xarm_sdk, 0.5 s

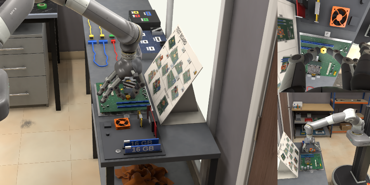R 639 86 85, -1 0 -100, -100 -3 1, 18, tips 0 -23 176, 30 113 165, 0 19 178, -30 113 166. Camera 272 -1519 1106, 21 83 -52, 97 -23 3
arm.set_servo_cartesian([639.0, 86.1, 84.7, 179.7, 0.0, -88.0])
arm.set_gripper_position(101)
arm.move_thumb(0.0, -22.7, 175.6)
arm.move_index(30.3, 113.4, 165.4)
arm.move_middle(0.0, 18.6, 178.0)
arm.move_ring(-30.3, 113.4, 165.9)

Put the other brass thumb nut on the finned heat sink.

arm.set_servo_cartesian([670.3, 150.5, 79.8, 179.6, 0.3, -94.8])
arm.set_gripper_position(17)
arm.move_thumb(0.0, -20.9, 174.9)
arm.move_index(30.3, 113.4, 165.3)
arm.move_middle(0.0, 14.5, 176.9)
arm.move_ring(-30.3, 114.0, 165.4)
